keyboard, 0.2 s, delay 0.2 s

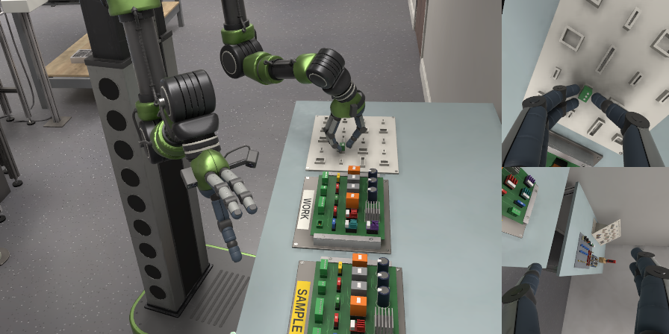R -60 529 638, 37 41 -84, 16 -91 -38, 126, tips 0 -75 146, 12 74 147, -12 74 147. L 189 759 1256, -8 100 2, 97 8 25, 17, tips 0 18 146, 12 -17 146, -12 -16 147. Base. Camera 787, -4 54 84, 100 8 0

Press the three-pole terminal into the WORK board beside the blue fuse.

L> x11 thumb 0 -1 0
